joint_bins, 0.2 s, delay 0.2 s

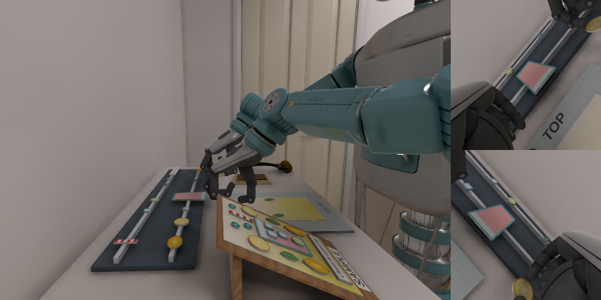R joints 61 27 -66 102 27 -79 57, 548 -88 39, 0 0 -100, 99 13 0, 12, tips 18 27 107, 17 65 108, 6 44 67. L joints 68 33 -78 106 32 -72 61, 528 89 31, 0 0 -100, -97 23 0, 17, tips 17 -24 107, 17 -69 108, 6 -43 74. Torso joints 266. Base. Camera 554 576 234, -3 -98 -17, -100 3 -1

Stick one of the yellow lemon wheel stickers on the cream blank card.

124 114 119 134 117 119 134 24 128 128 128 128 128 128 128 128 128 130 123 133 101 132 135 121 47 128 128 128 128 128 128 128 128 128 128 128 128 128
